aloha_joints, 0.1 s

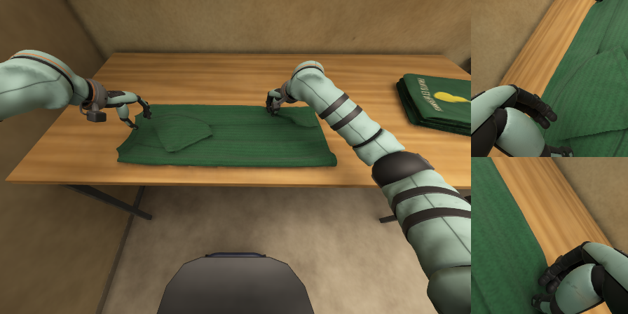R joints 70 40 -36 84 71 -87 50, 673 -134 19, 1 -1 -100, 94 34 1, 11, tips 13 28 104, 18 51 105, 3 51 105. L joints 78 91 -59 115 99 -59 40, 552 279 92, 0 0 -100, -91 42 0, 35, tips 13 -15 104, 18 -63 105, 3 -63 105. Torso joints 136. Base. Head 0 42. Camera 216 1 427, 53 0 -85, 0 -100 0
[1.362, 1.587, -1.035, 2.003, 1.726, -1.038, 0.699, 0.44, 0.013, -0.015, 0.104, 0.018, -0.063, 0.105, 0.003, -0.063, 0.105, 1.213, 0.691, -0.623, 1.472, 1.239, -1.517, 0.868, 0.13, 0.013, 0.028, 0.104, 0.018, 0.051, 0.105, 0.003, 0.051, 0.105, 0.136, 0.000, 0.000, 0.000, 0.001, 0.733]

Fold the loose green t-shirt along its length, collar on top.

[1.362, 1.586, -1.035, 2.003, 1.726, -1.038, 0.699, 0.44, 0.013, -0.016, 0.104, 0.018, -0.063, 0.105, 0.003, -0.064, 0.105, 1.192, 0.709, -0.623, 1.538, 1.246, -1.546, 0.915, 0.13, 0.013, 0.027, 0.105, 0.018, 0.051, 0.106, 0.003, 0.051, 0.105, 0.136, 0.000, 0.000, 0.000, 0.000, 0.731]
